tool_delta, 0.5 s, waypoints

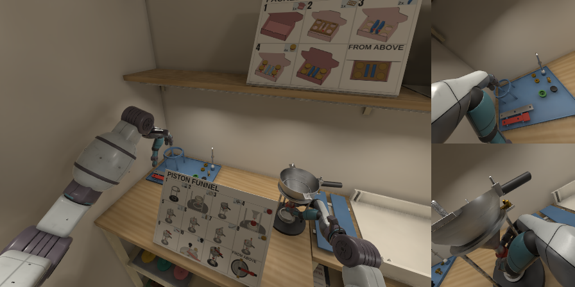R 325 603 473, -65 47 59, 67 0 74, 27, tips 22 34 153, 30 83 155, 6 80 154. L -253 468 670, -7 100 0, -13 -1 -99, 119, tips 22 30 142, 30 -146 143, 5 -146 144. Base. Camera 695, 0 52 85, 100 0 0

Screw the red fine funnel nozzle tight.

R499506500562500466484t500514497i499490497m500495499 L501499500t499500500i500500500m500500500 B500500500
